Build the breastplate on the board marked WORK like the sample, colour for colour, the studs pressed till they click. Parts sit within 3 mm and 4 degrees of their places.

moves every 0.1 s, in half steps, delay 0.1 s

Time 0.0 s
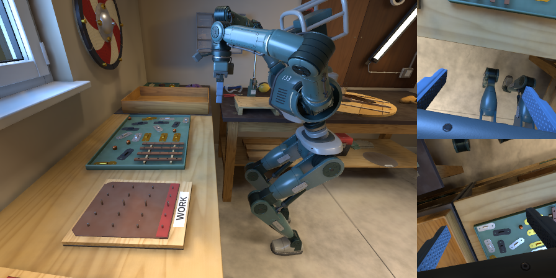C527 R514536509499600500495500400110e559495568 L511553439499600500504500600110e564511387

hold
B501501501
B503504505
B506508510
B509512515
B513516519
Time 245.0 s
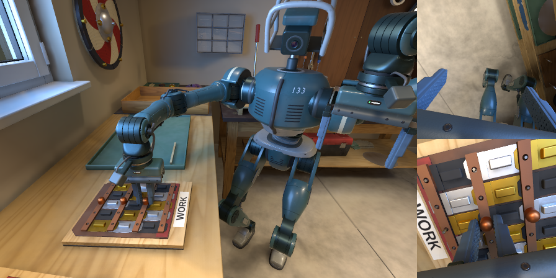C527 R458605356500600500400500501022e469558430 L575553338500600499417500556110e647510357

R500494500
R500486500
R500480500
R500480500
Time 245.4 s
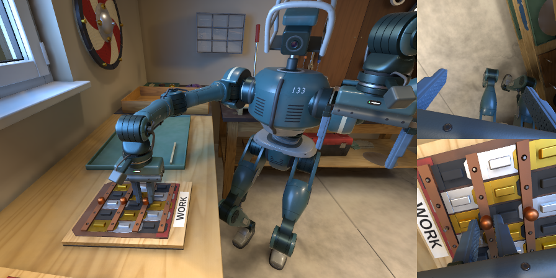C527 R458603356500600500400500501022e469557430 L575553338500600499417500556110e647510357

R500486500
hold
hold
R500500500500500500478
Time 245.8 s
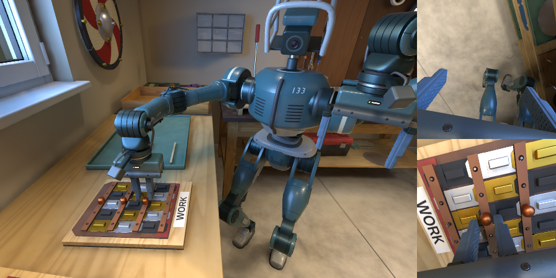C527 R458601357500600500400500501022e470556430 L575553338500600499417500556110e647510357

hold
hold
hold
hold
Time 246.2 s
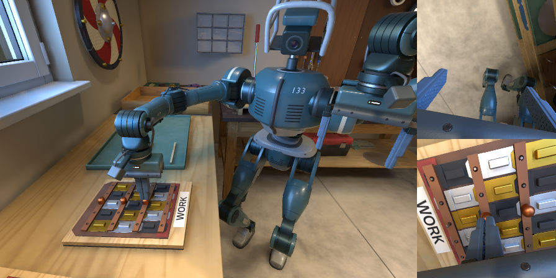C527 R458601357500600500400500501000e470556430 L575553338500600499417500556110e647510357

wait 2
R500508500
R500516500
R500524500
R500532500
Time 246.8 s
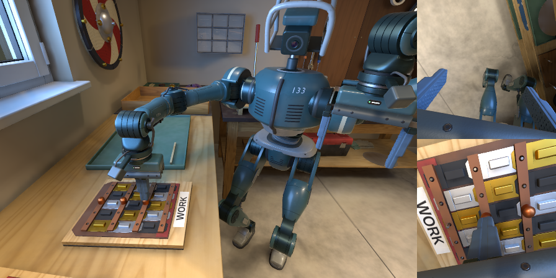C527 R458601356500600499400500501000e469556430 L575553339500600499417500556110e647510357

R499540501
R499544501
R499544501
hold
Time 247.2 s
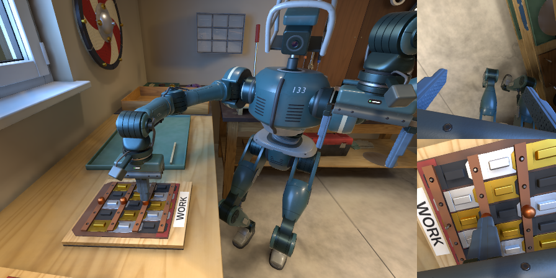C527 R458601356499600498400499501000e469557430 L575553339499600499417500556110e647510356

hold
R499530501
R499518501
R499508501
R499502501501500499523
R500500500
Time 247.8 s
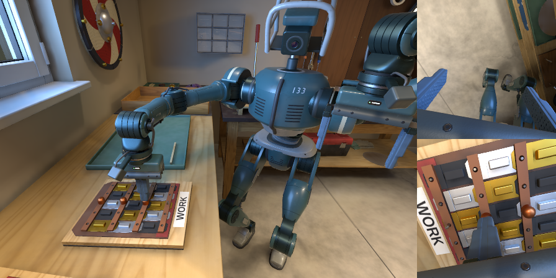C527 R458601356500600500400500501000e469556430 L575553338500600499417500556110e647511357

R500500500
hold
hold
hold
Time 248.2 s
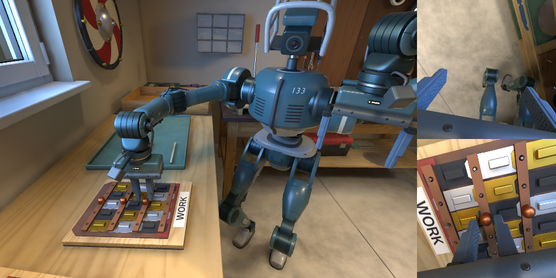C527 R458601357500600500400500501023e470556430 L575553338500600499417500556110e647510357

hold
R500508500
R500516500
R500520500
R500516500
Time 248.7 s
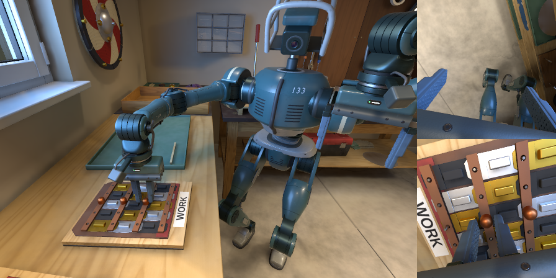C527 R458603356500600500400500501023e469557430 L575553338500600499417500556110e647510357

hold
hold
R500500500500500500477
hold
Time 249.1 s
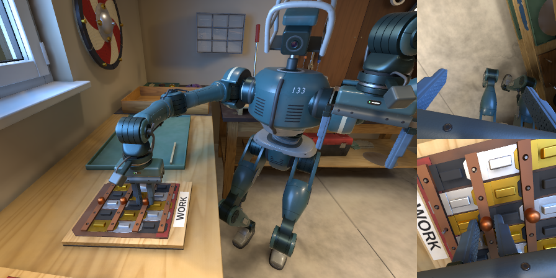C527 R458605356500600500400500501023e469558430 L575553338500600499417500556110e647510357

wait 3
R500498500
R500494500
hold
hold
R500500500
hold
hold
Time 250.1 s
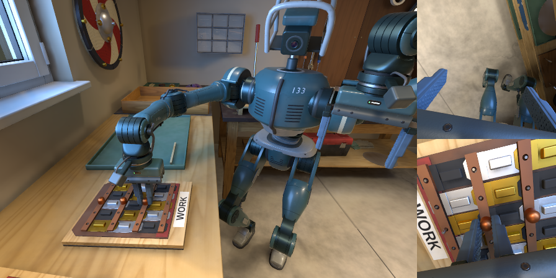C527 R458605356500600500400500501016e469558430 L575553338500600499417500556110e647510357

hold
R500500500500500500511
hold
hold
hold
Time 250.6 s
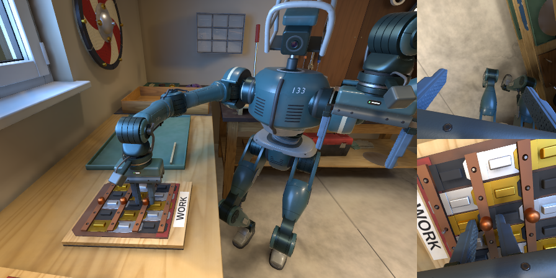C527 R458605356500600500400500501027e469558430 L575553338500600499417500556110e647510357

R500496500
R500486500
R500472500
R500464500
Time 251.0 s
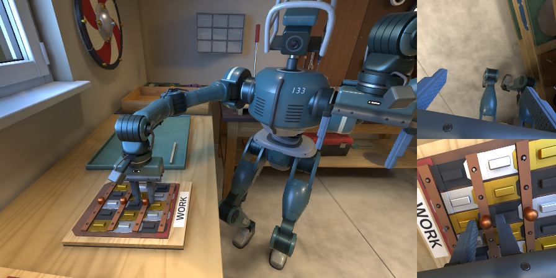C527 R458603356500600500400500501027e470557430 L575553338500600499417500556110e647510357

R494460511500502500500
R483464540500510500500
R472472571500520500500
R462484592500526500500
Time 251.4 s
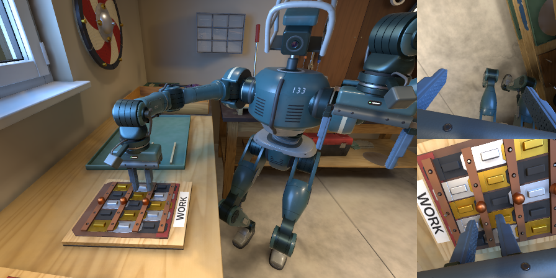C527 R455594364500600499400500508027e464554437 L575553338500600499417500556110e647510357

R456492603503528500500
R455498607501528499500
R456500609501528499500
R456500609501528499500
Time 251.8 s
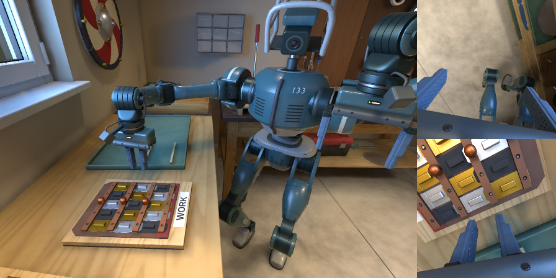C527 R445593386500600500404500528027e454556459 L575553338500600499417500556110e647510357

R456500606501526499500
R455500607500528500500
R456500606500528500500
R456500606501528499500
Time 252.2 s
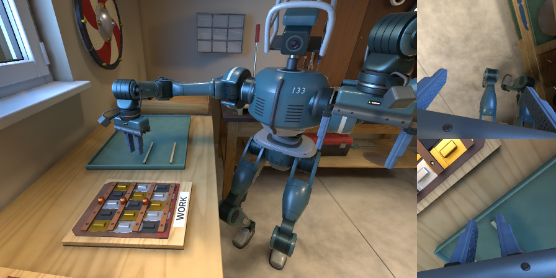C527 R436593409500600499412500547027e451557480 L575553338500600499417500556110e647510357

R456500606501526499500
R456500606501526501500
R456500606501528501500
R456500606501528499500
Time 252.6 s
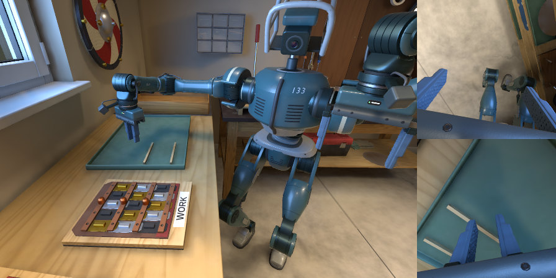C527 R426593432499600500423500564027e453556500 L575553338500600499417500556110e647510357

R455500607501528499500
R455500605500528500500
R455500605500528500500
R456500606500526500500
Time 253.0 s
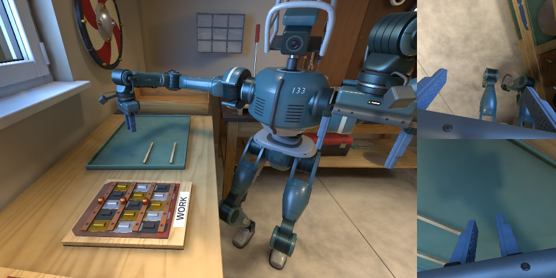C527 R418593451500600500436500577027e457555511 L575553338500600499417500556110e647510357

R455500607501526501500
R455498607501528501500
R453498606500528500500
R455500605500528500500
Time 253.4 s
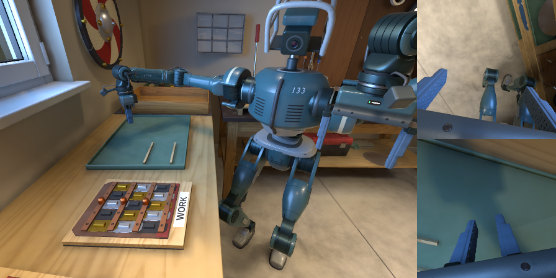C527 R409593474500600500452500588027e463552522 L575553338500600499417500556110e647510357

R455502607501528501500
R455500607501528501500
R455502607501528501500
R456508606500526500500
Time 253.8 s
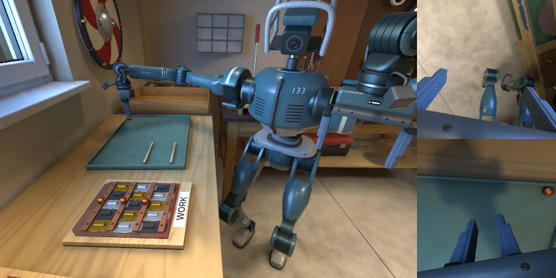C527 R399593497500600500471500596027e466551527 L575553338500600499417500556110e647510357

R456516603500526500500
R459530595501526501500
R469540574501522501500
R480546545501518501500
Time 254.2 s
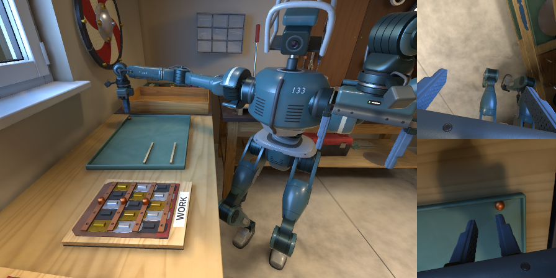C527 R390599519500600499492501600027e464552525 L575553338500600499417500556110e647510357

R489538520501512501500
R496522504
hold
hold
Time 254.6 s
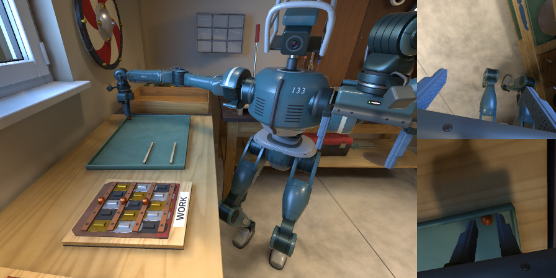C527 R389604522500600500497500600027e464552524 L575553338500600499417500556110e647510357

R506504500
R513508499
R511510500
R507510501
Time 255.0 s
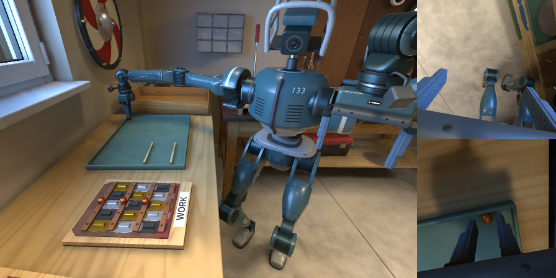C527 R390605522499600500497500600027e465552526 L575553338500600499417500556110e647510357

R503516500
R501520501
R500520500
R500514500
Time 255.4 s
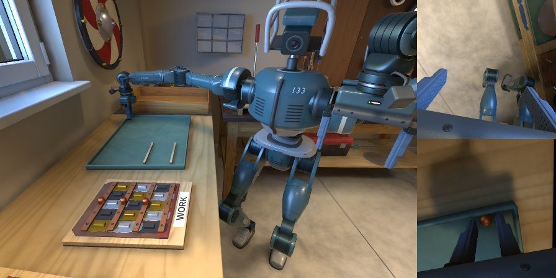C527 R391609522499600500497500600027e466551527 L575553338500600499417500556110e647510357

R500510500
hold
hold
R499500499500500500473
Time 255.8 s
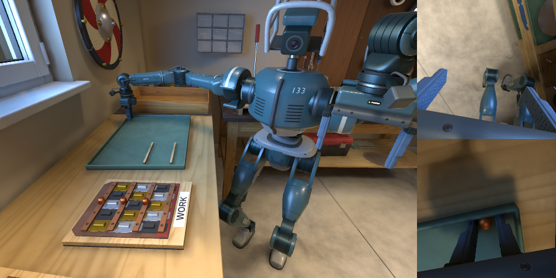C527 R391611522499600500497500600027e466551527 L575553338500600499417500556110e647510357

hold
hold
hold
hold
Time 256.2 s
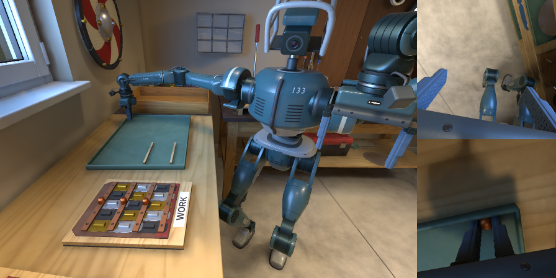C527 R390611522499600500497500600017e465552527 L575553338500600499417500556110e647510357

hold
R500492500
R500480500
R501468501
R503458497
